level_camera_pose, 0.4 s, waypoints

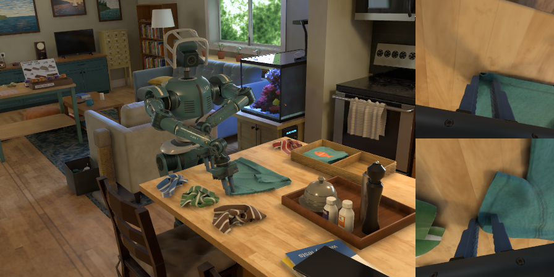R 59 828 1632, 20 96 -18, 80 -6 60, 21. L -25 828 1892, 12 99 -9, 81 -4 59, 19. Base. Camera 843, -2 33 94, 100 5 0
R515707658520596482580494560021 L494707723512599491581496559019 B500500500

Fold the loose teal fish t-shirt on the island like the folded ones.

R515707658520596482580495560010 L495708724513599492581495559009
